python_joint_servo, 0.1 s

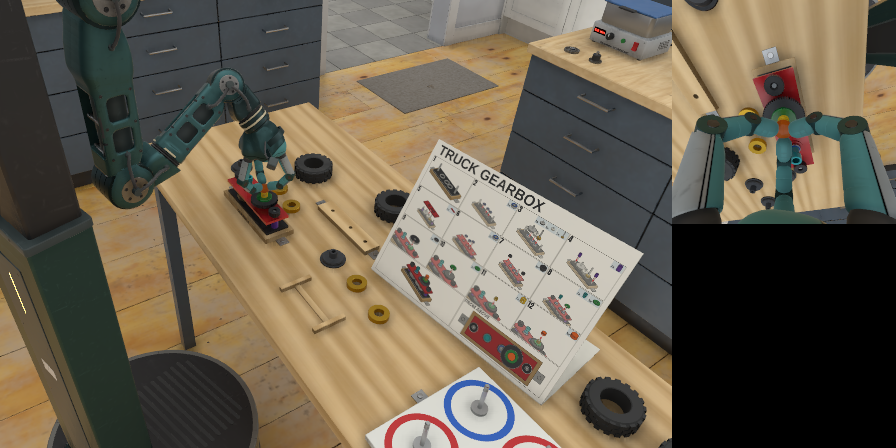R joints 6 -9 133 -32 -97 -137, 329 -85 96, 0 -1 -100, -49 87 -1, 14, tips 0 -16 136, 13 7 136, -13 7 137. Torso joints 716. Base. Camera -377 -851 836, 61 48 -63, 65 -76 5
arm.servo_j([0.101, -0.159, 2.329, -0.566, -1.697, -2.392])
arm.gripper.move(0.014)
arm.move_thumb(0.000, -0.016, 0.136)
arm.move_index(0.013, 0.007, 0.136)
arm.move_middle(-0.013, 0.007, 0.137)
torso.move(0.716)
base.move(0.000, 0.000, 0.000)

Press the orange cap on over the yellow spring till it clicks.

arm.servo_j([0.101, -0.162, 2.317, -0.560, -1.688, -2.384])
arm.gripper.move(0.000)
arm.move_thumb(0.000, -0.016, 0.137)
arm.move_index(0.012, 0.007, 0.136)
arm.move_middle(-0.012, 0.007, 0.137)
